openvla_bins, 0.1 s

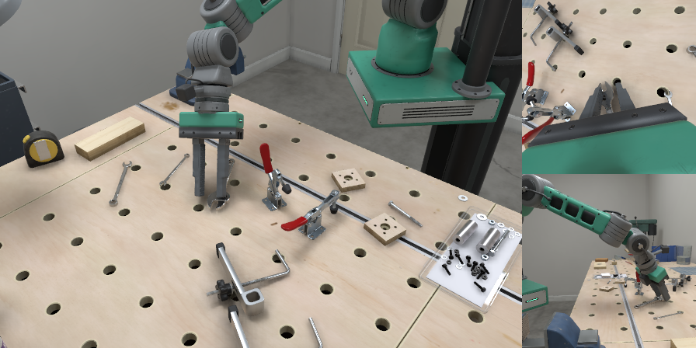R -94 30 847, -2 100 5, -96 -4 26, 31. Camera 566, -1 -79 -61

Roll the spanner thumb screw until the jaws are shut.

128 128 130 128 128 128 73
